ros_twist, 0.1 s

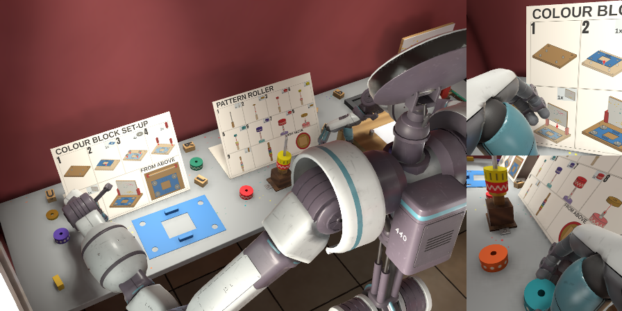R 609 -280 26, -34 25 -91, 57 82 1, 41, tips 21 26 153, 34 89 155, 9 86 154. L 583 657 125, 22 -37 -90, -86 -52 0, 68, tips 21 -14 153, 33 -102 155, 9 -102 154. Base. Camera -611 717 1467, 65 -30 -70, -40 -92 2

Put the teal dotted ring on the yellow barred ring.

right_twist: {linear: {x: 0.000, y: 0.000, z: 0.000}, angular: {x: 0.00, y: 0.00, z: 0.00}}
right_gripper: {position: 0.027}
right_thumb: {thumb_x: 0.000, thumb_y: 0.000, thumb_z: 0.000}
right_index: {index_x: 0.000, index_y: 0.000, index_z: 0.000}
right_middle: {middle_x: 0.000, middle_y: 0.000, middle_z: 0.000}
left_twist: {linear: {x: -0.003, y: 0.238, z: -0.025}, angular: {x: 0.02, y: 0.00, z: 0.38}}
left_gripper: {position: 0.068}
left_thumb: {thumb_x: 0.000, thumb_y: 0.000, thumb_z: 0.000}
left_index: {index_x: 0.000, index_y: 0.000, index_z: 0.000}
left_middle: {middle_x: 0.000, middle_y: 0.000, middle_z: 0.000}
cmd_vel: {linear: {x: 0.000, y: 0.000}, angular: {z: 0.00}}
